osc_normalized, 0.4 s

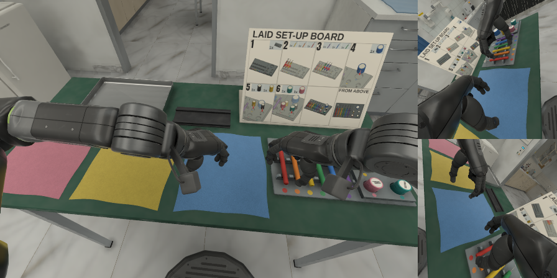R 337 -150 110, 0 0 -100, 73 68 0, 63, tips 15 8 125, 24 86 125, 6 86 126, -10 41 66, -22 39 59. L 325 38 106, 0 -1 -100, -67 74 0, 64, tips 15 -8 125, 24 -86 125, 6 -87 125, -10 -40 66, -21 -40 59. Base. Head 6 49. Camera 93 7 516, 62 7 -78, 10 -100 -1

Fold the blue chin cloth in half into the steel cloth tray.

[0.088, 0.113, -0.029, -0.005, -0.007, -0.315, -0.32, 0.000, 0.000, 0.000, 0.000, 0.000, 0.000, 0.000, 0.000, 0.000, 0.000, 0.000, 0.000, 0.000, 0.000, 0.000, 0.110, 0.132, -0.018, 0.003, -0.007, 0.355, -0.33, 0.000, 0.000, 0.000, 0.000, 0.000, 0.000, 0.000, 0.000, 0.000, 0.000, 0.000, 0.000, 0.000, 0.000, 0.000, 0.000, 0.000, 0.000, 0.000, 0.000]
